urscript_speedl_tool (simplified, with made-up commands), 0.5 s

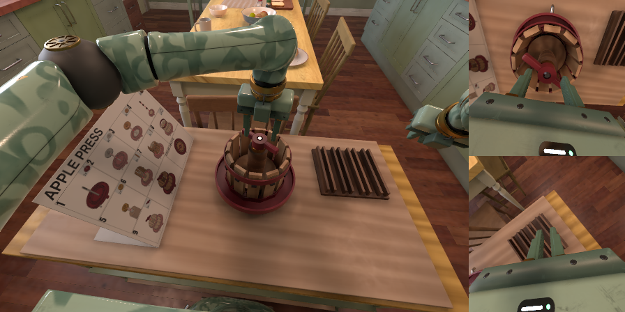R 473 363 351, 29 82 49, 85 1 -52, 14. L 66 351 351, 0 100 1, 97 0 -25, 57. Base. Head 7 52. Camera 597, 0 78 62, 100 0 0

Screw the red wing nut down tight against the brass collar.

right: speedl(in_tool([0.000, 0.000, 0.000, 0.00, 0.00, 0.00]), a=5)
right: rq_move(222)
left: speedl(in_tool([0.001, 0.000, 0.034, 0.00, 0.00, -1.00]), a=5)
left: rq_move(122)
set_base([0.000, 0.000, 0.000])
set_head([0.00, 0.00])
